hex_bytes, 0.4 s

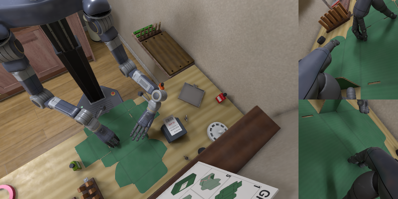R -167 940 180, 3 100 -2, 84 -4 -54, 96, tips 15 -16 121, 20 100 126, 4 108 123, -12 105 122, -28 103 103. L 19 891 240, -7 99 -13, 53 15 83, 96, tips 16 -21 107, 27 -144 97, 5 -154 102, -18 -145 98, -38 -123 85. Base. Camera 953, 7 90 42, 100 -7 0

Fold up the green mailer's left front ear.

8037FD7FE8008008000F880A82180B8057F2807800800800800800800800800800B80AEF7BA70E7ED6BA000800800800800800800800800800800800800800800800800800800
